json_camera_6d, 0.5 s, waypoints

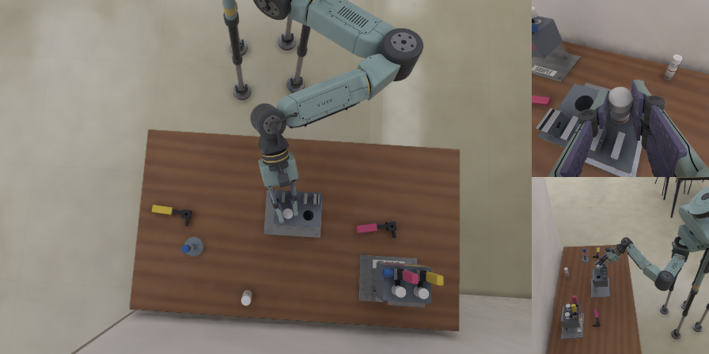R 54 86 937, 20 87 45, -97 25 -4, 26. Base. Camera 1146, 0 -12 -99
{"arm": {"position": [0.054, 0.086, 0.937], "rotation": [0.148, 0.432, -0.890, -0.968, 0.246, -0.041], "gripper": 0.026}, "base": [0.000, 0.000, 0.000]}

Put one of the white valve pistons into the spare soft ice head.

{"arm": {"position": [0.054, 0.090, 0.961], "rotation": [0.147, 0.435, -0.889, -0.968, 0.246, -0.040], "gripper": 0.000}, "base": [0.000, 0.000, 0.000]}
